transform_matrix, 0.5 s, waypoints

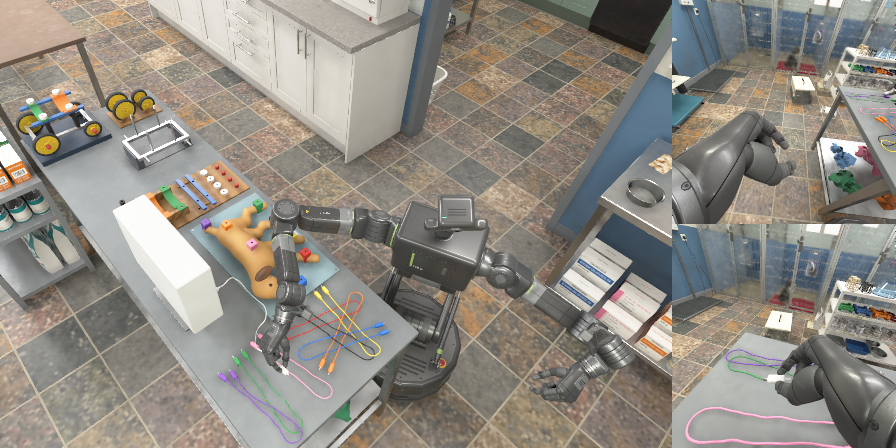R 635 -311 99, 33 41 -85, 89 -43 13, 0, tips 12 36 124, 17 57 126, 7 43 67, -10 40 59, -21 40 54. L 422 379 197, -2 -66 -75, -100 3 0, 9, tips 15 -29 124, 15 -64 125, 6 -44 74, -10 -40 66, -21 -39 59. Base. Camera 1120 9 1446, -61 -22 -76, -40 92 5
right matrix: 0.315 0.891 0.326 0.635 0.802 -0.434 0.411 -0.311 0.508 0.131 -0.851 0.099; gripper: 0.000; thumb: 0.012 0.036 0.124; index: 0.017 0.057 0.126; middle: 0.007 0.043 0.067; ring: -0.010 0.040 0.059; little: -0.021 0.040 0.054
left matrix: -0.025 -0.999 -0.022 0.422 -0.747 0.033 -0.664 0.379 0.664 -0.001 -0.747 0.197; gripper: 0.009; thumb: 0.015 -0.029 0.124; index: 0.015 -0.064 0.125; middle: 0.006 -0.044 0.074; ring: -0.010 -0.040 0.066; little: -0.021 -0.039 0.059
base: 0.000 0.000 0.000

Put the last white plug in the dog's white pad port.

right matrix: 0.155 0.951 0.268 0.636 0.965 -0.205 0.166 -0.310 0.213 0.233 -0.949 0.165; thumb: 0.018 0.062 0.113; index: 0.021 0.031 0.113; middle: 0.007 0.044 0.064; ring: -0.011 0.042 0.056; little: -0.021 0.041 0.052
left matrix: -0.026 -0.999 -0.021 0.422 -0.747 0.033 -0.664 0.379 0.664 -0.002 -0.747 0.197; gripper: 0.010; index: 0.015 -0.064 0.126
